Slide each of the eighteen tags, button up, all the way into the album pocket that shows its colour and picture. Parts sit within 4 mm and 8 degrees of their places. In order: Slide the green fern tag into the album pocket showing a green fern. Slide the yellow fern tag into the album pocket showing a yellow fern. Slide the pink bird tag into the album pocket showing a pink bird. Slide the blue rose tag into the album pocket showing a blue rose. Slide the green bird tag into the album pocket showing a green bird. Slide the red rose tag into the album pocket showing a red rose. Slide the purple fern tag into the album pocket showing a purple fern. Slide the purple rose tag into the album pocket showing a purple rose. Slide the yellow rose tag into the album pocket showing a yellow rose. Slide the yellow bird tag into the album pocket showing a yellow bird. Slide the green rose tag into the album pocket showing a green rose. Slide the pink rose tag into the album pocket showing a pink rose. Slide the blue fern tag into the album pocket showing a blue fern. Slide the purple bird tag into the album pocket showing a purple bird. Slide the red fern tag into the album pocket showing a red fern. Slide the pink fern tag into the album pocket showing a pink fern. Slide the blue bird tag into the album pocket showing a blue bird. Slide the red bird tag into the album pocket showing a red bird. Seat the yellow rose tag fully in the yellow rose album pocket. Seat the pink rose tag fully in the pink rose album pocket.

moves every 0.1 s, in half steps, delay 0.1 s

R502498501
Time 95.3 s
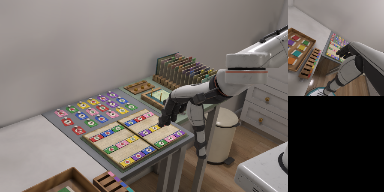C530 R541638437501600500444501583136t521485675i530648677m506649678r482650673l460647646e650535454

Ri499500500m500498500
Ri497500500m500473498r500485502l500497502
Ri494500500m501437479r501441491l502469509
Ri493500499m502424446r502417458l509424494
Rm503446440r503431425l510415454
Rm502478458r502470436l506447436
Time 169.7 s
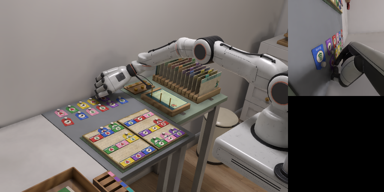C530 R464708612437570534448494415000t524552655i526579657m509562596r486557586l470558577e574614549

R511460476m500500496r500501496l500501497
R517460457500502500500t501507497m500501496l500501497
R524468440500502500500t501508496i501492496r499502498
R528480424t502509495i502491495m500502498r499502498
R533490411499502502500t502511495i502490495
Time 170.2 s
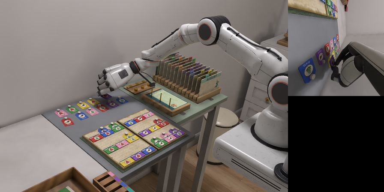C530 R468700602437570535446494416000t524552655i526579657m509563590r486559581l469559573e574593546

R536496401501502503500i502489494r500502499
R536498401t502512494
R536500404500500500500t502513494i502488494
R536500404500500500500
R536498404500500500500
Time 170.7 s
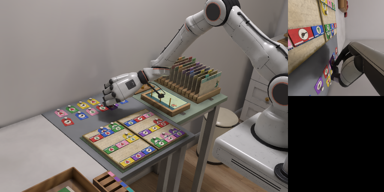C530 R478699576437568537445494417000t524552655i526579657m509564589r486561580l469559573e576572537

R535500403500502500500
R536500401499502502500
R535500403
R536498404501500503500
R536498404
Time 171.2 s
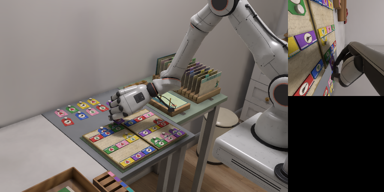C530 R486699552437567539443494418000t524553655i526579657m509564589r486561580l469559573e576561527

R536500404502502501500
R535500403
R536500404501502503500
R535500405
R531506417
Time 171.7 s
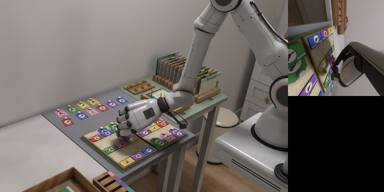C530 R497699523437566542441495419000t524553655i526579658m509564589r486561580l469559573e573554515

R524512435
R516518458
R509520480t502511495i502490495m500500499r499500499
R504516493t502509495i502491495l500500499
R503504499t501506497i501494497
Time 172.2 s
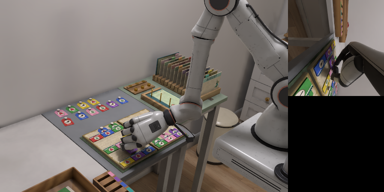C530 R502703511437565542441495419000t524553655i526579658m509564589r485561580l469559572e568556509

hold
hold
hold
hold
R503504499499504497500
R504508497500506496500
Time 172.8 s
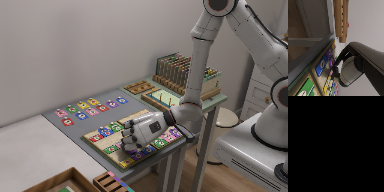C530 R502704511437566541442495419000t524552655i526579658m509564588r485561579l468559572e567557510

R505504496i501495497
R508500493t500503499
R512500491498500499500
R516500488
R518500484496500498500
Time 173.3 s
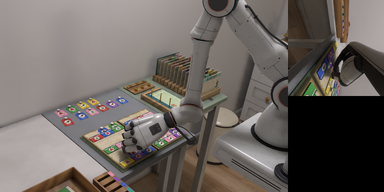C530 R503705509440567543439496421000t524557653i527574655m509564588r485561579l468559572e566557508

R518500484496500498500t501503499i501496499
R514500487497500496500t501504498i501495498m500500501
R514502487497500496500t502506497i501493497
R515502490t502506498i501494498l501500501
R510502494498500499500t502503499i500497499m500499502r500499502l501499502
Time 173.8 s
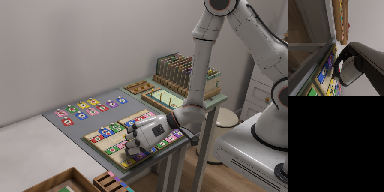C530 R506705506441570541439495421000t523557653i527574655m509564589r485561579l468559572e567555506

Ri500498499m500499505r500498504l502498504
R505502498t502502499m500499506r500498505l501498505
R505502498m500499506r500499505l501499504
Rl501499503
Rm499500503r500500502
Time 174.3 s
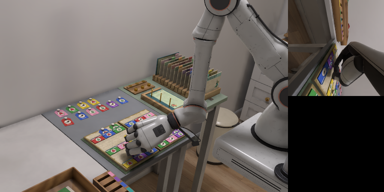C530 R507705505442570541439495421000t522557653i527574656m510562596r485559586l469557577e567555506

Rl501500501
R503500499t502500500i500500499m500500503r500499502l501500502
Rt502495501i499506500m500499504r500498504l500500502
R503498499t502492501i499510501m500500507r500498505l501498504
R502496501t502492501m500499504r500499504l501499504
R502490501t501494501m500500503r500500503
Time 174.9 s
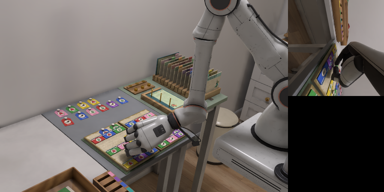C530 R508705505442570541439495421000t524551654i526582656m509561603r486557591l470555582e567555506

R504482502t500498501m500501501l500501502
R506470501
R511460501t500501500
R525458504
R536460508
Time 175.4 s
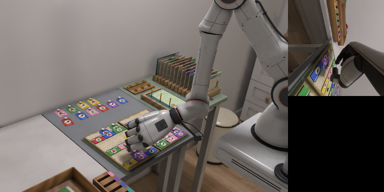C530 R509698505441570541439495421004t524548655i526585657m509562605r486557594l470556585e572550504

R527476508
R511492504
hold
hold
R502498501
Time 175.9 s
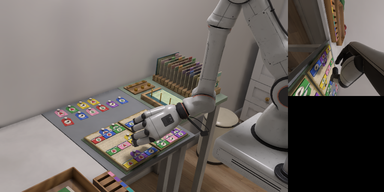C530 R513694506441570541439495421004t524548655i526585657m509562605r486557594l470556585e578545504

hold
hold
R497500510
R488500523
R478500540
R467502557500498500500
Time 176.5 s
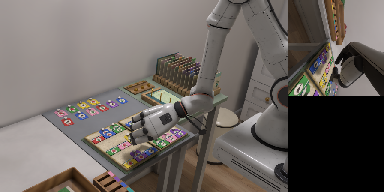C530 R511694510441570541439495421004t524548655i526585657m509562605r486557594l470556585e578545505

R458504573
R451504585500498500500
R449504590498498499500
R447502589498498499500
R448502588500496500500
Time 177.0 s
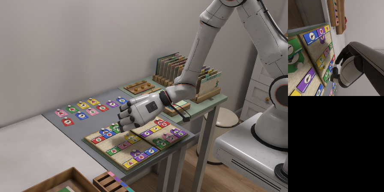C530 R498696531441571539441495419004t524548655i526585657m509562605r486557594l470556585e578550515

R447502589
R450504589500498500500
R449502590499498502500
R450502589
R447502589502498501500
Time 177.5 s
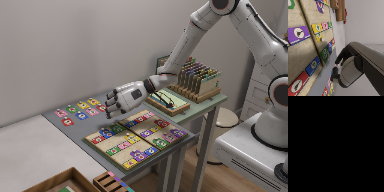C530 R484697553440571537443494418004t524548655i526585657m509562605r486557594l470556585e576560526

R449504586502498501500
R448502588500498500500
R448502588499498502500
R448502588501498503500
R450504584502498501500
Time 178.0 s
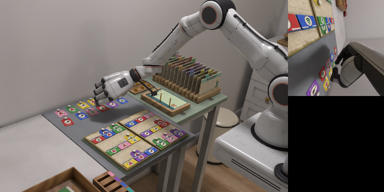C530 R468699580439571534446494416004t524548655i526585657m509562605r486557594l470556585e572575535

R452506581502498501500
R455512574501498503500
R462520561
R473528545
R484534525
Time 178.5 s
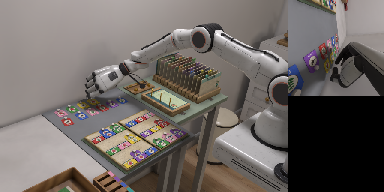C530 R455703600438571533448494415004t524548655i526585657m509562605r486557594l470556585e569600543

R493528510
R496518503
R500508500
hold
R501498498500500500500
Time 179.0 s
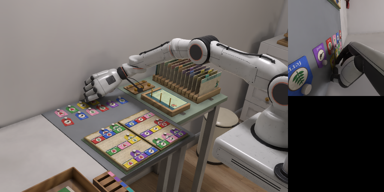C530 R454709603437570533447493415003t524549655i526585657m509562605r486557594l470556585e569612544

hold
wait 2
R501500498i500498500
R499500497t500505500i500495500
Ri500495500
Ri501494499
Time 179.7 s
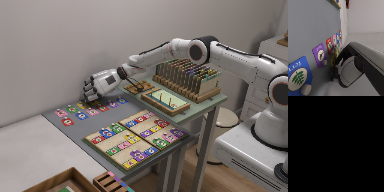C530 R453709603437571533447494415003t524549654i526584657m509562605r486557594l470556585e569613544

R503498499t500503500i500498499
Rt501501499i501497498l501500499
Rt501502498i500496498m500500498r500501498l501500497
Rt502503498i501495498m500500496r500501496l501500496
Rt501503499m500500495r500500496
Rt501504498m500500495r500500496l500501496
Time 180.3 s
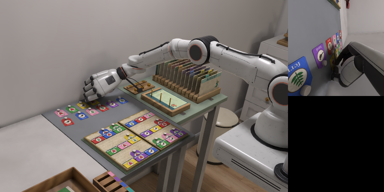C530 R453709602437571533448493415000t524552654i526579656m509562603r486557591l470556582e569613544

R503490499t501505498m500500496r500500496
R505480496t501506498i501495498m500500496r500501496l501501497
R507466488502500501500m500500496r500501496l501501497
R510460473m500500496r500501496l501501497
R519462453t501506497i501494497m500500496r500501496l500501497
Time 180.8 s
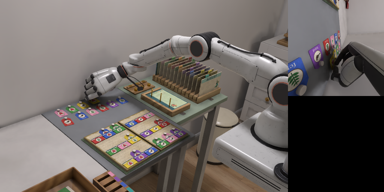C530 R454706601437570534447494415000t524553655i526579657m509562596r486558585l470557577e569607544

R526470435t501508496i501492496m500500496l500501497
R533480418502500501500t501509496m500501497r499501497
R537490406t501510495i501491495r499502498l500501499
R541498399i502490495
R540500401503500499500t502511495
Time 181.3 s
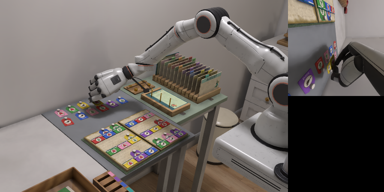C530 R461699583437569535447495415000t524553655i526579657m509563590r486559580l469559573e569582537

R539500403t502512494i502489494r500501500
R539498403500498500500
R539498403500498500500
R540500401502500501500
R538500400
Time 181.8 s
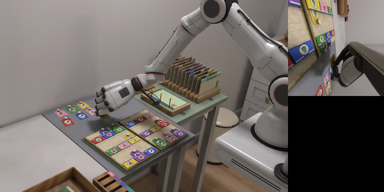C530 R472699556437568537447497415000t525553655i526579657m509563590r486560580l469559573e570566526

R538498405t501513493i502488494m500501499r500501499l500500499
R540498401500498500500
R539500403502498501500
R539500403502500501500
R538498405502500501500
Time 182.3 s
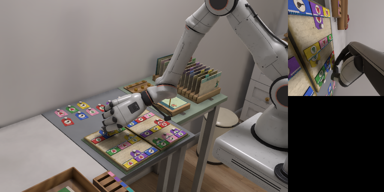C530 R483699529437567538447498415000t524553655i526579657m509564589r486561580l469559572e570557515

R540500401502500501500
R541502404
R534508421
R526514439
R517518461
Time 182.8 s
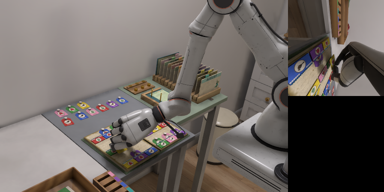C530 R493700504437566540446499416000t524553655i526579657m509564589r486561579l469559572e567553502

R508518481
R505512496t501511494i502489494
R503504499t501508496i502493497m500500499r499500499
Rt500506497i501495498
hold
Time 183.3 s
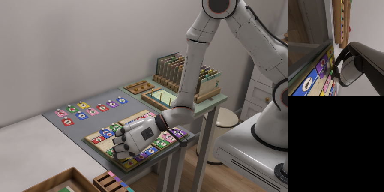C530 R495704499436566539446499416000t524553655i526579657m509564589r486561579l468559572e564556500

hold
R500500500506498497500t501506497
R500504500511496492500
R502502496t501507497i501494497m500500501
R507500495t501508496i501493496
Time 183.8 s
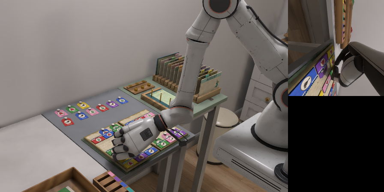C530 R494705499438566541448504415000t524553655i526579657m509564588r485561579l468559572e564555498

R512500491501500498500t501506497i501494497
R516500488499500497500
R517500486
R518498487496500498500
R517498486
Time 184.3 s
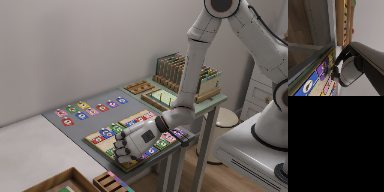C530 R497705496439568541448505415000t524552655i526579657m509564589r485561579l468559572e564554496

R513498489
R509498491
R507498495
hold
hold
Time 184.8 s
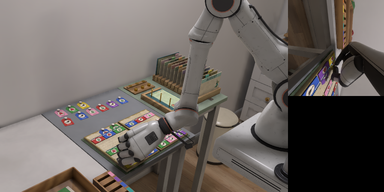C530 R500705494439569540448505415000t524552655i526579657m509564589r485561579l468559572e564554495

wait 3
R502498501
hold
hold
Rt501504498i501497499
R502496501t500501500i500499500
Rt500499500i500501500
R502494501t500498500i500502500
R499488506t500497500i500503500
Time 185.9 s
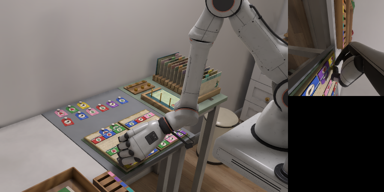C530 R500705494439568540448505415000t524552655i526579657m509564589r485561579l468559572e565553495

R494480515t500496500i499505500m500498506r500498505l501498505
R484480534t500498500m500499508
R472482555t500499499m500500508r500498510l501497508
R462488575497500501500m500500504r500498507l501499505
R452492588m499500503r500500505l500500504
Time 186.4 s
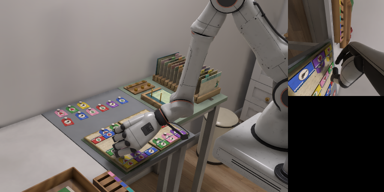C530 R496701501439568540448505415004t524549655i525585657m509563597r485559585l469557578e568551499

R449496593496500500500i500500499m499500503r500500503l501500502
R449496593m500500503r500500503l501500502
R452498592497502501500m500500503l501500502
R450498591496502503500m500500503r500499502l501500502
R450496591m500500503
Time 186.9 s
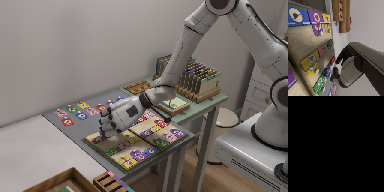C530 R480700528439570538448501414004t524548654i525585656m509562602r486558593l469556583e569556512

R450496591497500501500m500500503l501499501
R450496591
R452496592498502504500
R450496591498502504500
R450496591497500501500
